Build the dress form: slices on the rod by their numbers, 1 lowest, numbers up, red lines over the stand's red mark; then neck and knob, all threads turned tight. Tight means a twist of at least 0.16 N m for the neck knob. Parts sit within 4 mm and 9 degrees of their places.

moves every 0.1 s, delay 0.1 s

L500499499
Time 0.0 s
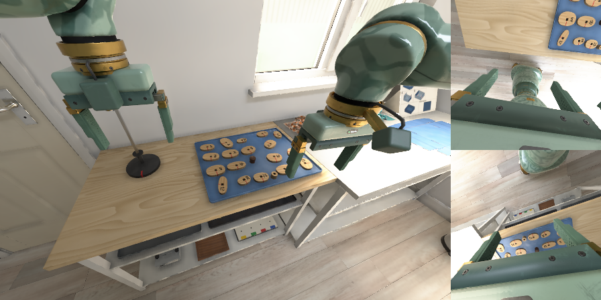C539 R549563307500600499402500481110e617516284 L457545311500600501598500519110e400501267 E489540

hold
R500499499 B502502500
R500499499 L500500500 B505504500
B507505501
B509507501
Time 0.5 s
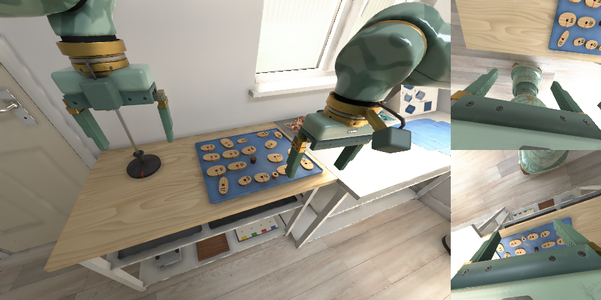C539 R549563307500600499402500481110e617516284 L457545311500600501598500519110e401501267 E489540

B512509501
B514510501
B515512502
B517514502
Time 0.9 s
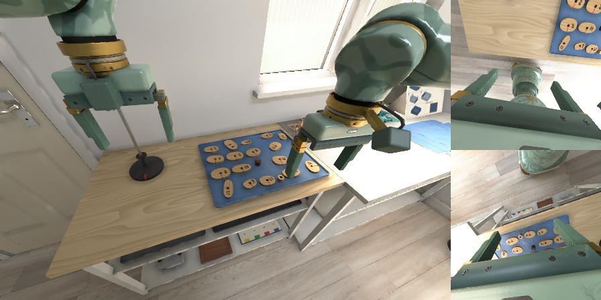C539 R549563307500600499402500481110e618516284 L457545311500600501598500519110e401501267 E489540

B519515502
B521515502
B522517502
B523518502
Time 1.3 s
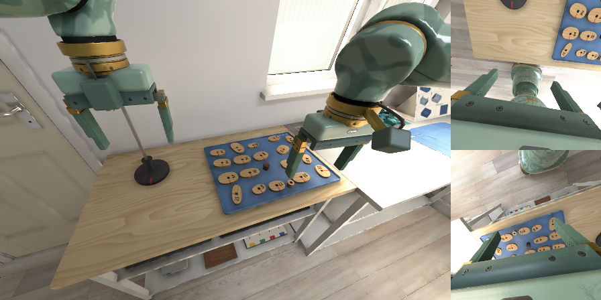C539 R549563307500600499402500481110e618516283 L457545311500600501598500519110e401501266 E489540

B524519503
B526519503
B526520503
B526520503
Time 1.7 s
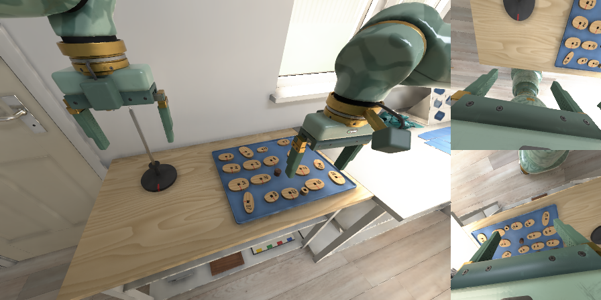C539 R549563307500600499402500481110e618516283 L457545311500600501598500519110e402501266 E489540

B526520502
B527520502
B526520503
B526520503
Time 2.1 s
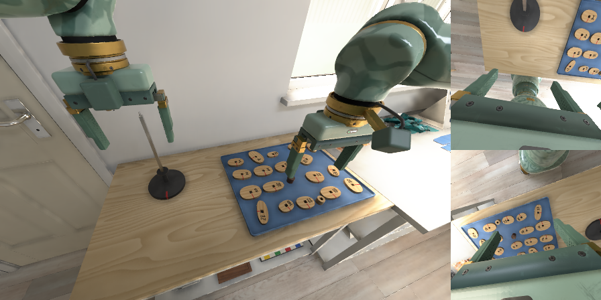C539 R549563307500600499402500481110e618516283 L457545311500600501598500519110e402501266 E489540

B525519502
B524519502
B523518503
B522517503
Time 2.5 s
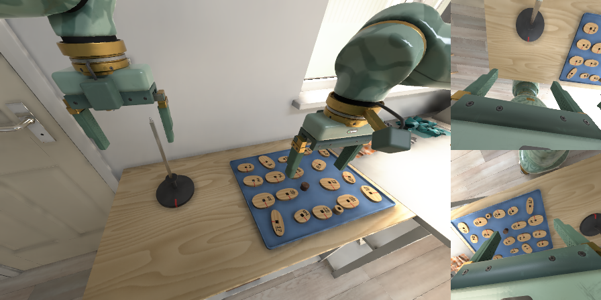C539 R549563307500600499402500481110e618516283 L457545311500600501598500519110e401501266 E489540

B520515502
B519514501
B517513502
B515512502
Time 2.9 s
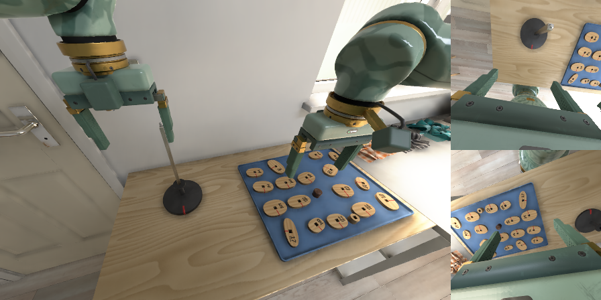C539 R549563307500600499402500481110e618516284 L457545311500600501598500519110e401501267 E489540

B513510501
B511508501
B508506501
B506505501
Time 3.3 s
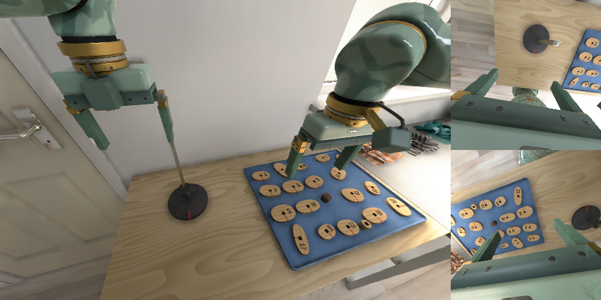C539 R549563307500600499402500481110e618516284 L457545311500600501598500519110e401501267 E489540

B504503500
hold
hold
hold
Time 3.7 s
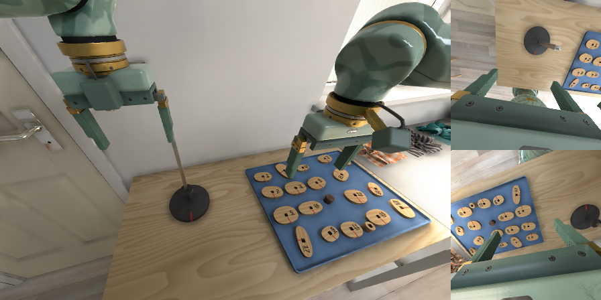C539 R549563307500600499402500481110e617516284 L457545311500600501598500519110e400501267 E489540

hold
hold
hold
hold
E492501
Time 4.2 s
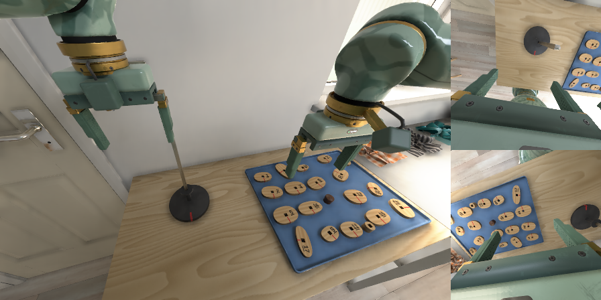C539 R549563307500600499402500481110e617516284 L457545311500600501598500519110e400501267 E489540

E470504
E444507
E430509
E440507
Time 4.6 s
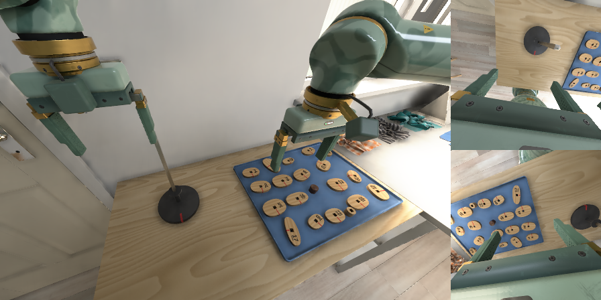C540 R538563313500600499405500468110e609515300 L447544304500600501595500532110e396500254 E482541

hold
hold
hold
hold
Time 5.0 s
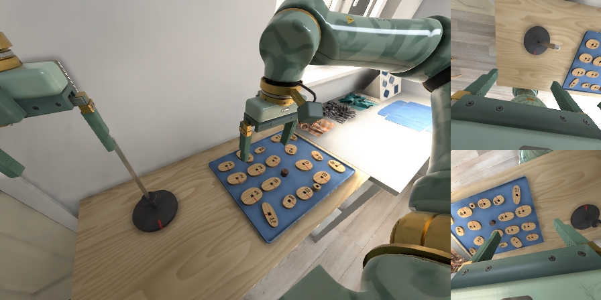C541 R524563318500600499412500453110e596515317 L435544295500600501588500547110e394500236 E472542

hold
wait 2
R495503509500504500460 L493504492
R490507520500509500460 L485508483
R483514532500518500460 L475513474
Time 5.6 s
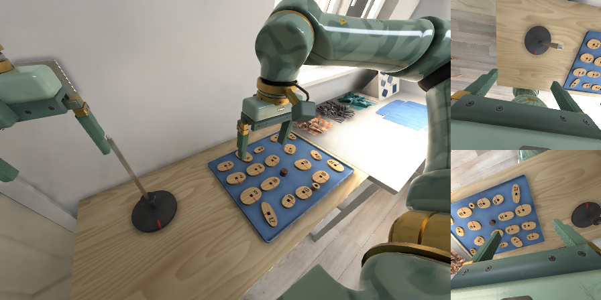C541 R522564321500600499410500456092e594515318 L433545292499600501588500547110e392500235 E472542

R479522541501526500479 L470515468
R477531546501534500500 L468517466
R477537546501540500500 L468517466
R478541545501545501500 L468517466
